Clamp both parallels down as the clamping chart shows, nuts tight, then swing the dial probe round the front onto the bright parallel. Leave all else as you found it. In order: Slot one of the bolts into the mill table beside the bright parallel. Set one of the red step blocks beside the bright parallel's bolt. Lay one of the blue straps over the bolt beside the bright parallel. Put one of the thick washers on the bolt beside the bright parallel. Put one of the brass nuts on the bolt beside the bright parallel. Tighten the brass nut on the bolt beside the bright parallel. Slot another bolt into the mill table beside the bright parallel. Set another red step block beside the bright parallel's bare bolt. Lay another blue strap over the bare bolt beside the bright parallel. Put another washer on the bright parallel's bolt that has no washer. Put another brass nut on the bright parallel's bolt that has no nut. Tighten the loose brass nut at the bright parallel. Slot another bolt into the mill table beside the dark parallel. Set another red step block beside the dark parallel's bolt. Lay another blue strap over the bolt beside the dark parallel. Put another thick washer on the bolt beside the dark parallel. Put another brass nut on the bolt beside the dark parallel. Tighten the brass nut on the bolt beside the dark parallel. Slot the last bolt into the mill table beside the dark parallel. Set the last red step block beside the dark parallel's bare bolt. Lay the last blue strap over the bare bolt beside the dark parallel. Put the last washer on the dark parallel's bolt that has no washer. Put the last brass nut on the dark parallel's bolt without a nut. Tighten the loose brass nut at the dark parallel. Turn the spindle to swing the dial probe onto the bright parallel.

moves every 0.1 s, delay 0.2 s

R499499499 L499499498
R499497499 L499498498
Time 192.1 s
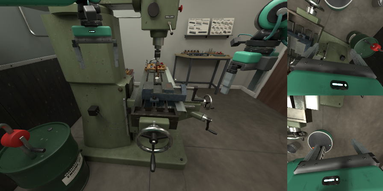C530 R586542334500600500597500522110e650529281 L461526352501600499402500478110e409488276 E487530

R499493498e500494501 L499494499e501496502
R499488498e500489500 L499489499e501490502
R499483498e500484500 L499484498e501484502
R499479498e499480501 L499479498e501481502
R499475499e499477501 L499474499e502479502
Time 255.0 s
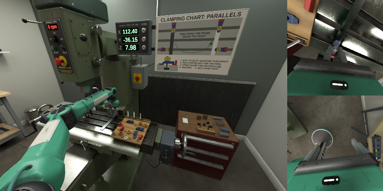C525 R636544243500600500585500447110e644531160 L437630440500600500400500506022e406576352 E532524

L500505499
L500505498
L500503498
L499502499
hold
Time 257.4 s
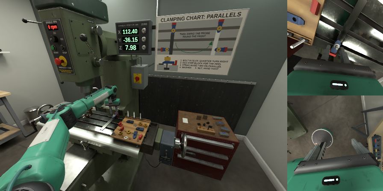C525 R636544243500600500585500447110e644531160 L440625439500600500400500504033e406575353 E532524

L551501476500488500500e509502504
L554501474500488500500
L555500474500488500500
L555501474500487499500
L554502475500487499503
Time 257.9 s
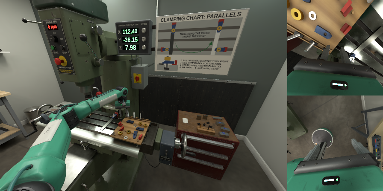C525 R636544243500600500585500447110e644531160 L464625428500600500401500486036e409576354 E532524

L551502476500488500500
L548501477500489500500e525504508
L540500480500491499500e522502507
L532499484500493499500e520502506
L523500488500495500500
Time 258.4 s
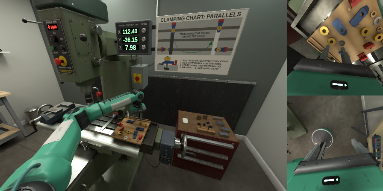C525 R636544243500600500585500447110e644531160 L493626415499600500407499463039e420580358 E532524

L515500492500496500500
L508500496
L503500497
hold
L499499499
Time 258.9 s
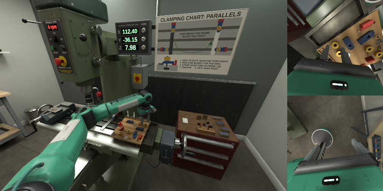C525 R636544243500600500585500447110e644531160 L505627409500600500411500455039e427580360 E532524

hold
hold
L499507499
L499515498500500499500
L499516498
L499512499
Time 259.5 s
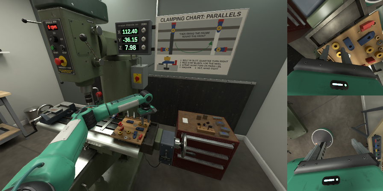C525 R636544243500600500585500447110e644531160 L505628409500600500411500455039e427581360 E532524

L499508499
hold
hold
L500499499500500500461
hold
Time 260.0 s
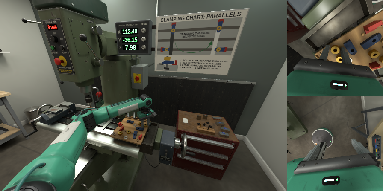C525 R636544243500600500585500447110e644531160 L505634409500600500411500455039e426584359 E532524

hold
hold
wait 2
L499489499
L497479500
L491477502500499500500
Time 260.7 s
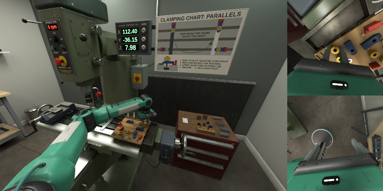C525 R636544243500600500585500447110e644531160 L505634409500600500411500455029e427584359 E532524

L483483505500496500500
L470490511500486500500
L458496516500475500500e478494494
L449499519500469500500
L445498521500465500500
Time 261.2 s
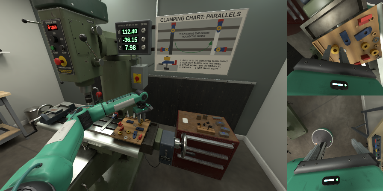C525 R636544243500600500585500447110e644531160 L493625414500600500422500437029e419580358 E532524

L443498521500463500500
L443499521500463500500
L443499521500464500500e482495492
L443498521500464500500e485494493
L446497520501466500500e488496494
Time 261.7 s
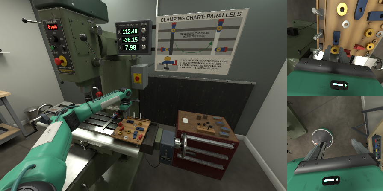C525 R636544243500600500585500447110e644531160 L466625424500600500473500404029e408579353 E532524

L450499518501468501500e493498497
L457498516500472500500e497497499
L465498513500478500500
L474498509501483501500
L482499505501488501500
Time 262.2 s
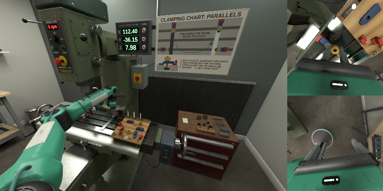C525 R636544243500600500585500447110e644531160 L439625435501600499531499405029e402576350 E532524

L490498502500494500500
hold
hold
hold
L500499499
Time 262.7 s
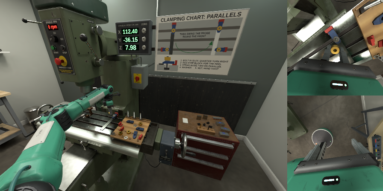C525 R636544243500600500585500447110e644531160 L433625437500600500545500411029e402576350 E532524

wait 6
L502499500
L504499501
L505498501
L505498501
L505499501
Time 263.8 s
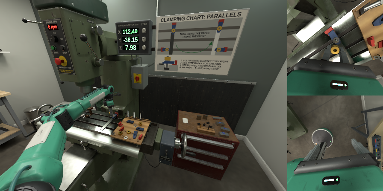C525 R636544243500600500585500447110e644531160 L433625438500600500545500411029e403576350 E532524

L505499501501500500500
L505499502
L505499502
L505499501
L505500501
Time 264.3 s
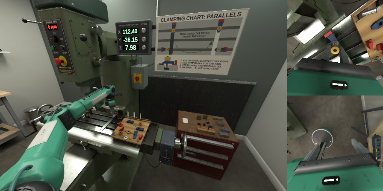C525 R636544243500600500585500447110e644531160 L436625439500600500545500411029e405576352 E532524

hold
L500500499
L498501498
hold
L499500498
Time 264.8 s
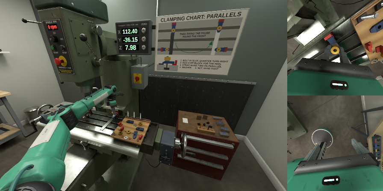C525 R636544243500600500585500447110e644531160 L438626440500600500545500411029e406577352 E532524

L499501498
L500501498
L500502498
L501503499
L501503499
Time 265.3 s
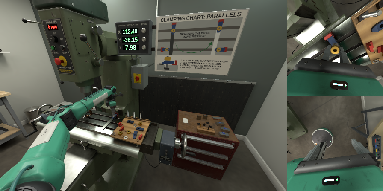C525 R636544243500600500585500447110e644531160 L437627440500600501545500411029e406577352 E532524

L500503499
L500504499
L500503499
L500502499
L500499499
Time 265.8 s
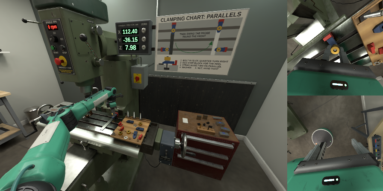C525 R636544243500600500585500447110e644531160 L438630440500600500545500411029e406578352 E532524

hold
hold
hold
hold
hold
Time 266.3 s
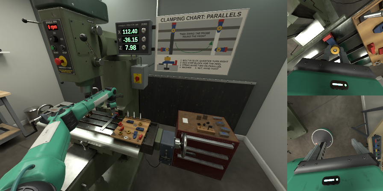C525 R636544243500600500585500447110e644531160 L438630440500600500545500411029e406578352 E532524

L500499499500524500500
L500499498500548501500
L500499498500556501500
L499499498500556500500
L499499498500557500500e500495501
L499499498500558500500
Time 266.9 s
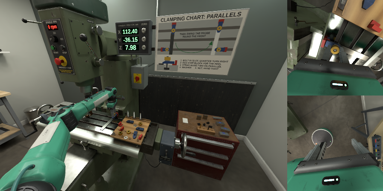C525 R636544243500600500585500447110e644531160 L438630440499600500480500402029e406578352 E532524

L499499498499558501500
L499499498499557501500
L499499498500557500500
L499499498500557500500
L499499499500557501500e503496502
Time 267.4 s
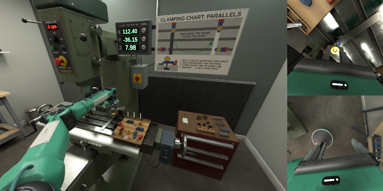C525 R636544243500600500585500447110e644531160 L437630440500600500402500483029e405577352 E532524

L499499499500557501500
L498499499500558501500
L498499499500558501500
L499499499500558501500
L499499499500557501500
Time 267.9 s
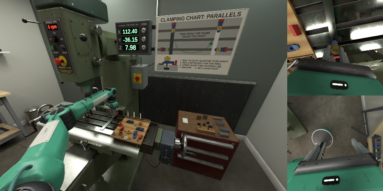C525 R636544243500600500585500447110e644531160 L437630440500600500430500571029e405576352 E532524

L499499499500557501500e503497502
L499499499500557500500
L499499500500557500500
L500498500500558501500
L500498499500557501500
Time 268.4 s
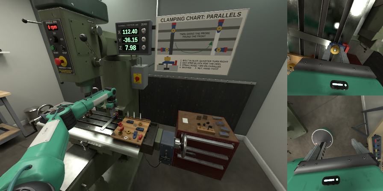C525 R636544243500600500585500447110e644532160 L437630440500600500540500592029e406576352 E532524

L500498499501557500500e502498503
L500499499501557500500
L501499499500554500510
L501499499500534500508
L500499498500509500500
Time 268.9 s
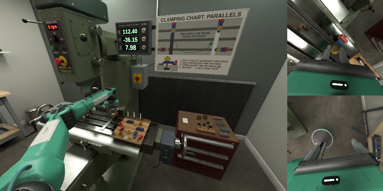C525 R636544243500600500585500447110e644532160 L437630440500600500598500520029e406575352 E532524

L500498498500478500500e501497500
L500498498501455500500
L500498498501446500500
L499500498500444500500
L500499499500444500500
